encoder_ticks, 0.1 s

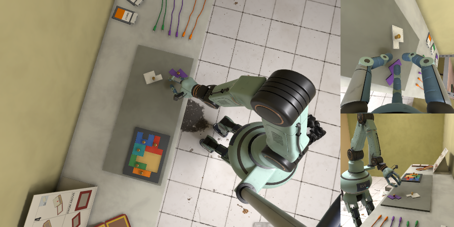R joints -2 24 139 -9 -41 63, 496 41 92, 77 12 -63, 44 -81 38, 25, tips 0 -20 147, 18 11 147, -18 10 146. Torso joints 286. Camera 342 231 1023, 7 -7 -100, -75 -66 0
2029,2320,3624,1948,1585,2761,25,0,-20,147,18,11,147,-18,10,146,286

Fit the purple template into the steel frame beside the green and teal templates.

2016,2338,3601,2139,1594,2709,25,0,-21,147,18,11,147,-18,10,146,286
